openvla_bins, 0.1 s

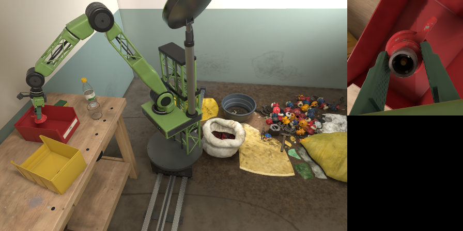R -777 3 1425, -21 84 49, -58 -52 63, 41. Base. Camera 1948, -8 -73 -68

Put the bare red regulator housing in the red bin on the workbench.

129 140 139 129 130 129 71 128 128 128
